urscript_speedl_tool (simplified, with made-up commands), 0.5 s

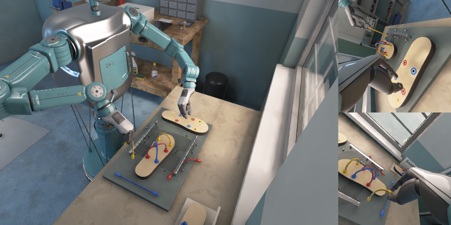R -145 635 560, 1 100 1, 83 0 -56, 1, tips 15 36 125, 17 58 127, 7 45 63. L 121 744 847, 32 93 -20, 55 0 84, 9, tips 15 -30 125, 16 -64 126, 7 -44 75. Base. Camera 817, 2 65 76, 100 -3 0

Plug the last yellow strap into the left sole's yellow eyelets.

right: speedl(in_tool([0.100, 0.036, -0.195, -0.01, 0.00, 0.10]), a=5)
right: rq_move(255)
right: set_thumb([0.000, 0.000, 0.000])
right: set_index([0.000, 0.000, 0.000])
right: set_middle([0.000, 0.000, 0.000])
left: speedl(in_tool([0.000, 0.000, 0.000, 0.00, 0.00, 0.00]), a=5)
left: rq_move(230)
left: set_thumb([0.000, 0.000, 0.000])
left: set_index([0.000, 0.000, 0.000])
left: set_middle([0.000, 0.000, 0.000])
set_base([0.000, 0.000, 0.000])
